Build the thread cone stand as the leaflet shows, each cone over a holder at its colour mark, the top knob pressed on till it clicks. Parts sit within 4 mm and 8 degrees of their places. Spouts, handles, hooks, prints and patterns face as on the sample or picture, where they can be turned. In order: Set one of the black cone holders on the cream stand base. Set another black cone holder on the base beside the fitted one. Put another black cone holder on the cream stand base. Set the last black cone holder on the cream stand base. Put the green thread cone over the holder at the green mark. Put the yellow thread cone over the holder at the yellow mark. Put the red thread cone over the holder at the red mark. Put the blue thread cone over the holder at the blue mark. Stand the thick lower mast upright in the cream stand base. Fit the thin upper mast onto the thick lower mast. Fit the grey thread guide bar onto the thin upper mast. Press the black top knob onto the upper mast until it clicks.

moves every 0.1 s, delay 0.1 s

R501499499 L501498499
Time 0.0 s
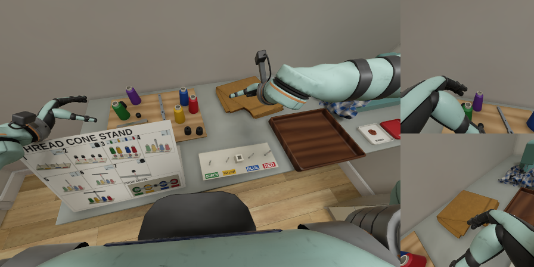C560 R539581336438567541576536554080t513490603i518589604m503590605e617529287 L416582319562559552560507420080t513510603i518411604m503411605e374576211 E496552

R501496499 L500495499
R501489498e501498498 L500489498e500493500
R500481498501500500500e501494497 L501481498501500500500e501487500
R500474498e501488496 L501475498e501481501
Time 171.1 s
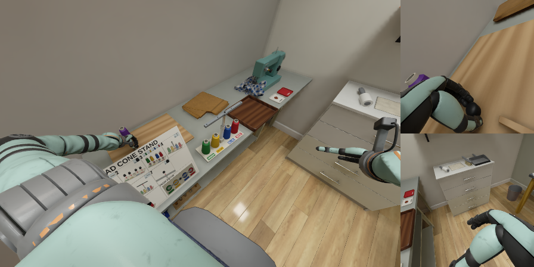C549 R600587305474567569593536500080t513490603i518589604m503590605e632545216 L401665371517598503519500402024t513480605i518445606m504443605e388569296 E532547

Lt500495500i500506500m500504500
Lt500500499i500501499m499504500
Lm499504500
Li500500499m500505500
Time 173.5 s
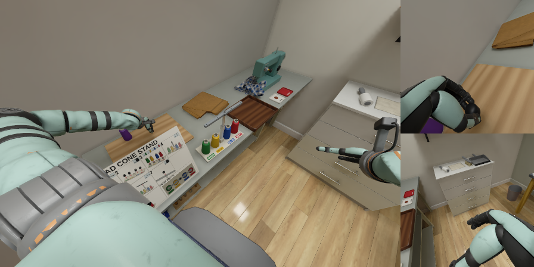C549 R599586305474567569593536500080t513490603i518589604m503590605e632545215 L440633380519598505534498406016t513477604i517448605m503449605e391557306 E532547

L552469506501498499500
L553469505501498499500
L553469504501499499500
L553470503501500499500
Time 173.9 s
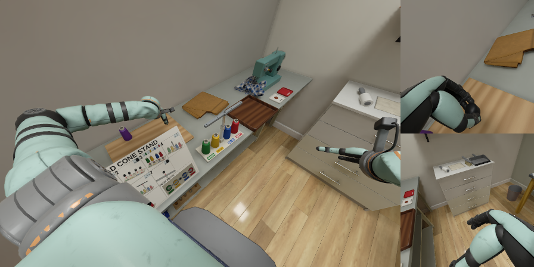C549 R599586305474567569593536500080t513490603i518589604m503590605e632545215 L460622382520598507536499407016t513477604i517448605m503449605e399565315 E532547

L554470502501500499500
L554471502501499499500
L554472501
L554472499500499500500
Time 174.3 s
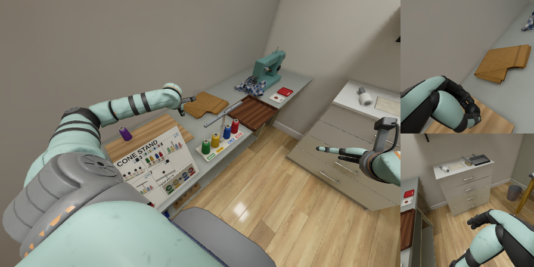C549 R599586304474567569593536500080t513490603i518589604m503590605e632545215 L487608383521598508537499407016t513477604i517448605m503449605e415572327 E532547

L555473498500498500500t500483495
L556475497500498501500
L557478496500498501500
L557482494500497501500
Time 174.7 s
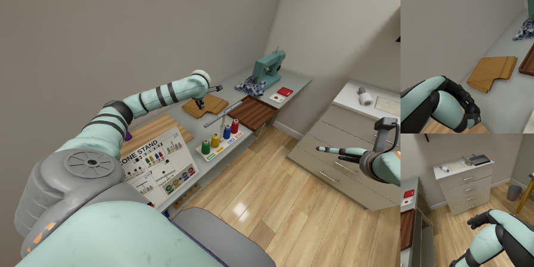C549 R599586304474567569593536500080t513490603i518589604m503590605e632545215 L509599383519598508540499408016t513477604i517448605m503449605e439572337 E532547

L555490492500497501500
L549499491499498501500
L534508493499498500500
L517514495500499500500
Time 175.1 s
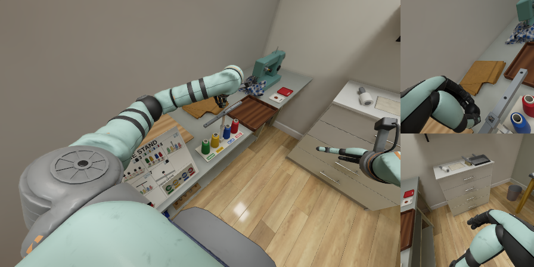C549 R599587304474567569593536500080t513490603i518589604m503590605e631545215 L530600380517598507543499410016t512477604i517448605m503449605e460572340 E532547

L505510497
L500503498t501488497i500507498m501505499
hold
hold
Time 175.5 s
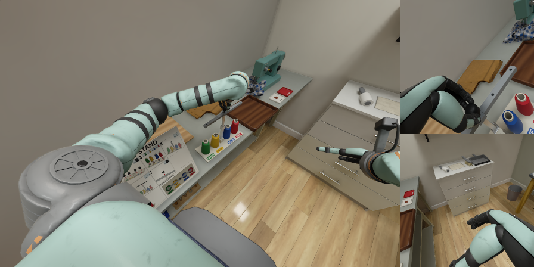C549 R599586304474567569593536500080t513490603i518589604m503590605e632545215 L531602379517598507543499410017t512478604i518448605m504448605e462573339 E532547

Lm500505498
L499498499500499500500
hold
hold
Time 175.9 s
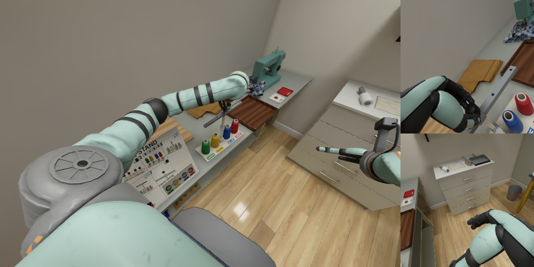C549 R599586304474567569593536500080t513490603i518589604m503590605e632545215 L531602379517598507544499410017t512478604i518448605m503448605e462573339 E532547

hold
hold
L498499500
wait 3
L499499499
L499501499
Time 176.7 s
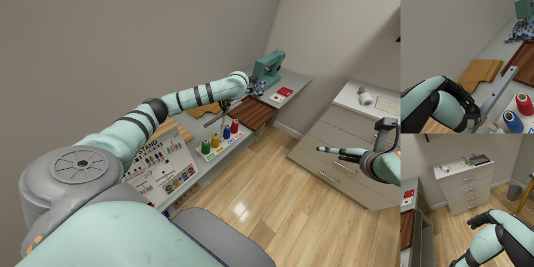C549 R599586304474567569593536500080t513490603i518589604m503590605e632545215 L531602380517598507544499410017t512478604i518448605m503448605e462573339 E532547

L498502499
L498501499
L499500499
L500501499
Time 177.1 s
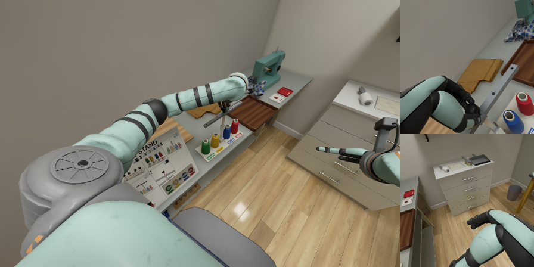C549 R599586304474567569593536500080t513490603i518589604m503590605e632545215 L530603380517598507544499410017t512478604i518448605m503448605e462574339 E532547

L500501499t502488497
L499501499
L499501499
L499501499
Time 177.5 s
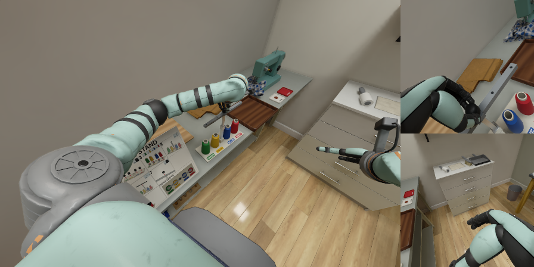C549 R599586304474567569593536500080t513490603i518589604m503590605e632545215 L531605380517598507544499410017t513478604i518448605m503449605e462575339 E532547

hold
hold
L499499499
hold
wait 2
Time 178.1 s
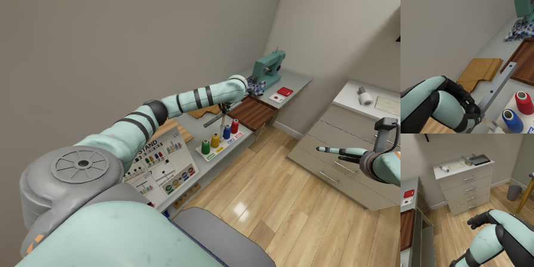C549 R599586304474567569593536500080t513490603i518589604m503590605e632545215 L531605380517598507544499410017t513478604i518448605m503449605e462575338 E532547

L499500499t502484496i499509497m500506497
L499502499t502483495i499510496
L499503499t502481495i499512496m500509497
L500504499500500501500t501480494i499513496
L500505499t501478492i499514495m501509497
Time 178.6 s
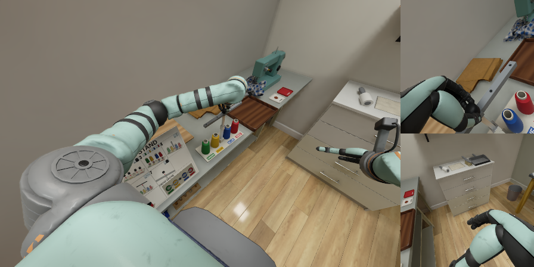C549 R599586304474567569593536500080t513490603i518589604m503590605e632545215 L531606380516598507544500410015t514477604i518449605m503450605e462575339 E532547

L499507499t501475490i499515494
L499509499t501474490i499516494m501509496
L500510500
Lt501474490
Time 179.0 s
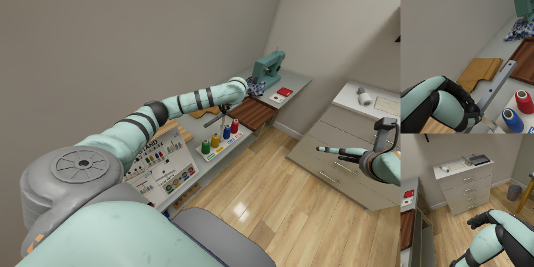C549 R599586305474567569593536500080t513490603i518589604m503590605e632545216 L531607380516598508544500410014t515477604i516450605m503450604e462576339 E532547

hold
hold
L499506499
L499504499
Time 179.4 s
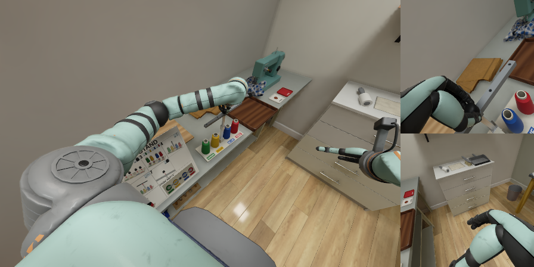C549 R599587305474567569593536500080t513490603i518589604m503590605e632545216 L531607380516598508544500410014t515477604i516450605m502450604e462576339 E532547

L499502500
L499500499500500500500
hold
hold
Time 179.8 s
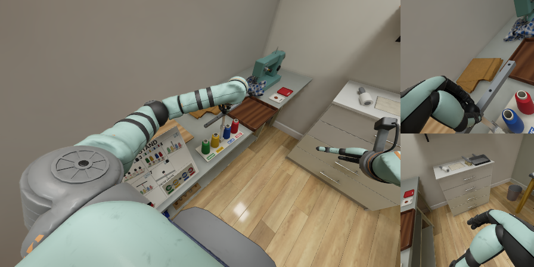C549 R599586304474567569593536500080t513490603i518589604m503590605e632545215 L531607380516598508544500410014t514477604i516450605m502450605e462575338 E532547

hold
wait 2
L499500500t501480493i501512495m501507497
Lt500493498i500504498m500502499
L499499499t500501500i500499500m500499500
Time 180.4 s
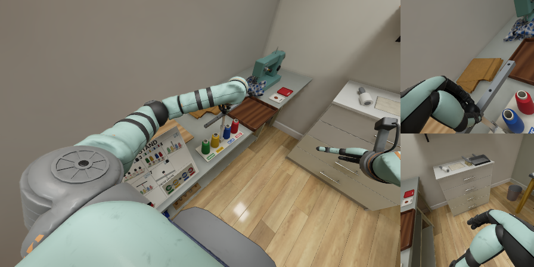C549 R599586304474567569593536500080t513490603i518589604m503590605e632545215 L531606380516598508544500410016t514478604i517449605m502450604e462575338 E532547

L499496499t500501500i499499500
L499489499t500501500i499498500m500498500
L497480499500501500500t500501500i499498500m500497500
L487472499500504499500t500505500i500493500m500492500
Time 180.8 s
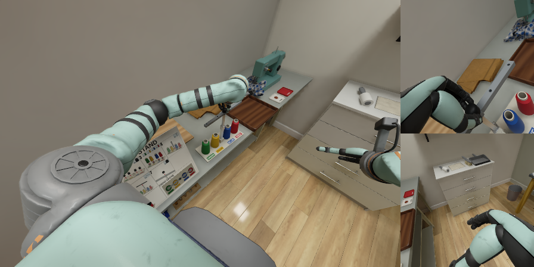C549 R599586304474567569593536500080t513490603i518589604m503590605e632545215 L530602380516598508543500410020t514480604i516446605m502447605e462574339 E532547

L475469500500506498500t499511500i501487500m500485500
L468472501499503499500t499514500i501484500m501483500
L466476501499499501500t499516500i501483500m501482500
L473481501500496502500t499512500i501487500m501487500
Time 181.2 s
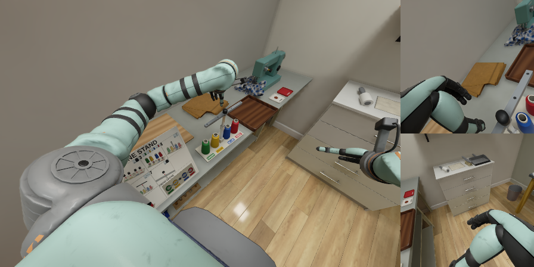C549 R599586304474567569593536500080t513490603i518589604m503590605e632545215 L518591380517598507540499408050t513493605i517430605m503430605e450568341 E532547

L482485500500495501500t500507500
L492491499t500503500i501496500
L498496499
hold
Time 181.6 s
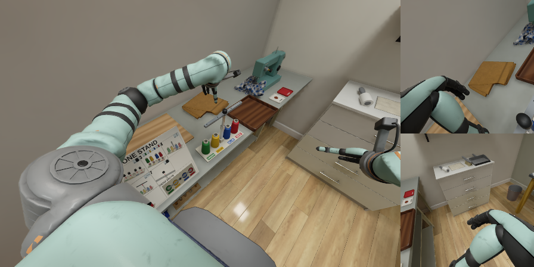C549 R599586304474567569593536500080t513490603i518589604m503590605e632545215 L514587381516598507544500410065t513500605i518422606m503422605e446564341 E532547

hold
hold
hold
hold
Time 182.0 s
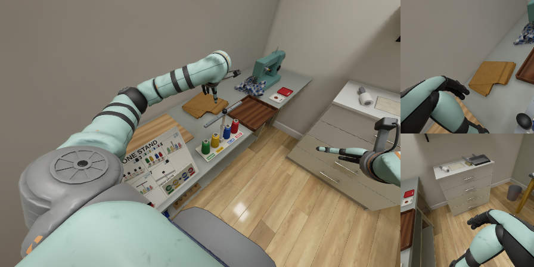C549 R599586304474567569593536500080t513490603i518589604m503590605e632545215 L514587381516598507544500410065t513500605i518422606m503422605e446564341 E532547

hold
hold
hold
hold
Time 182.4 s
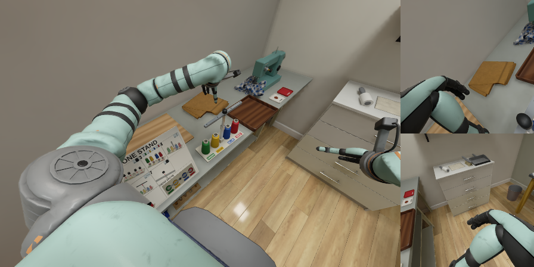C549 R599586304474567569593536500080t513490603i518589604m503590605e632545215 L514587381516598507544500410065t513500605i518422606m503422605e446564341 E532547

done
